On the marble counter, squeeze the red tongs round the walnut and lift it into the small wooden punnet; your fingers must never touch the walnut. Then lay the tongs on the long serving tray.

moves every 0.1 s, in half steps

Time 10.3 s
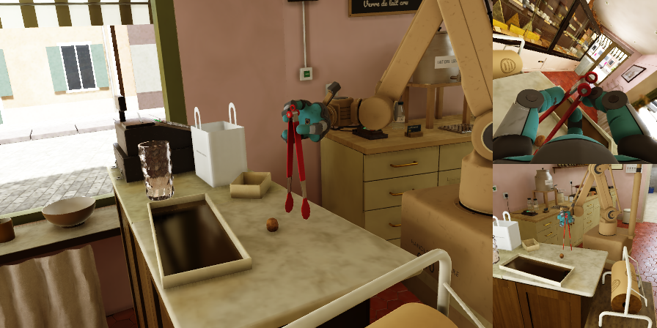C515 R521539472431502427428488568027t500472619i519511616m481511617e613463479

R478500495498498501500
R468500495
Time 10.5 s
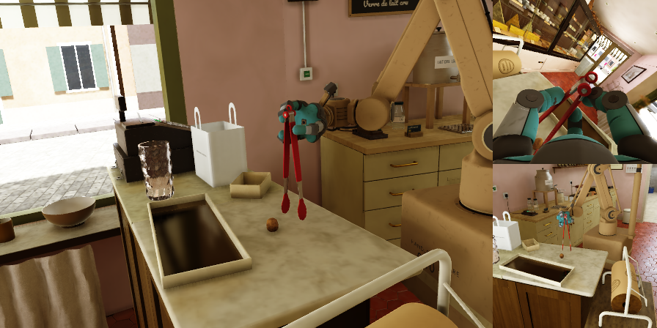C515 R518539472432501427427488568027t500472619i519511616m481511617e611463479

R457500492498496501500
R454500492
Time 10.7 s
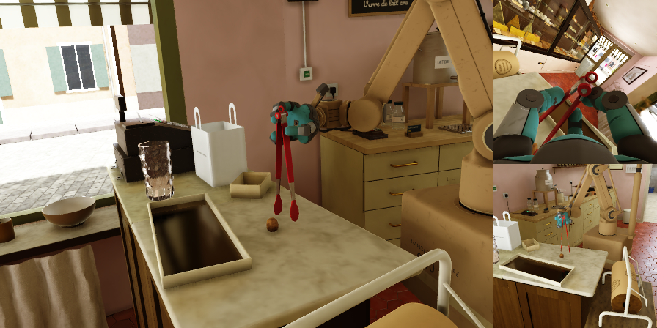C515 R513539471433501426426488566027t500472619i519511616m481511617e608464480

R457504492499496498500
R467508493
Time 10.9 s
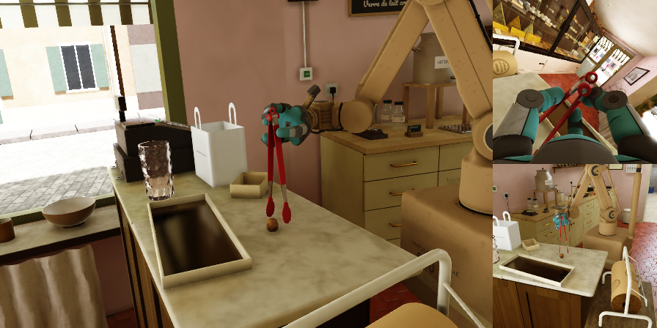C515 R509539470434501425425489565027t500472619i519511616m481511617e605466480

R479516497498498501500
R489520498
